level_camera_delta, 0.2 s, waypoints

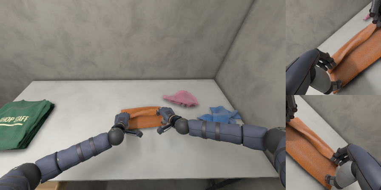R 110 649 444, -12 94 31, -34 -33 88, 38, tips 15 20 124, 21 73 125, 4 73 125, -12 74 121, -27 76 109. L -95 649 409, 1 95 33, -4 33 -94, 39, tips 15 -20 124, 21 -74 125, 4 -73 125, -12 -74 121, -27 -76 109. Base. Head 0 45. Camera 1495, 0 71 71, 100 0 0

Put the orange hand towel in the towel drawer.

R498502495489497496500t500500500m500500500r500500500l500500500 L503502496489503501501t500500500i500500500m500500500r500500500l499501500 B500500500
